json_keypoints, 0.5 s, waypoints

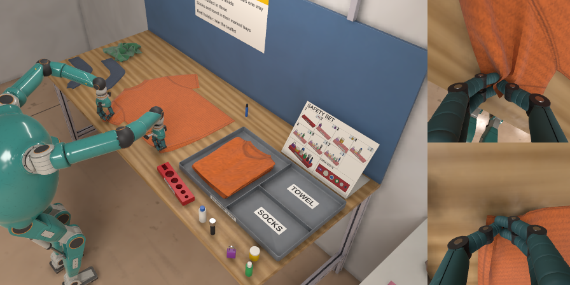R 624 -206 22, 0 1 -100, 0 100 1, 0, tips 0 -4 142, 12 2 143, -12 8 145. L 531 205 23, 0 1 -100, 53 -85 -1, 0, tips 0 5 143, 12 -7 145, -12 -8 145. Base. Camera -138 -1591 1488, 46 57 -68, 77 -64 -1
{"right": {"points": [624.8, -207.7, 141.8, 624.3, -216.0, 21.7, 624.4, -196.0, 22.0], "thumb": [0.0, -4.2, 142.2], "index": [11.5, 2.0, 143.0], "middle": [-11.5, 8.1, 145.4]}, "left": {"points": [531.9, 204.2, 142.6, 536.8, 196.4, 22.6, 526.1, 213.3, 22.7], "thumb": [0.0, 5.2, 142.6], "index": [11.5, -7.1, 144.9], "middle": [-11.5, -7.8, 145.0]}, "base": [0.0, 0.0, 0.000]}

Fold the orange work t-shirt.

{"right": {"points": [616.6, -208.0, 162.3, 616.1, -216.3, 42.2, 616.2, -196.3, 42.5], "thumb": [0.0, 9.7, 134.8], "index": [11.5, -5.8, 139.0], "middle": [-11.5, -6.8, 138.8]}, "left": {"points": [523.2, 204.6, 164.5, 528.2, 196.8, 44.4, 517.5, 213.7, 44.6], "thumb": [0.0, -9.9, 134.3], "index": [11.5, 5.5, 138.7], "middle": [-11.5, 5.0, 139.2]}, "base": [0.0, -0.1, 0.000]}
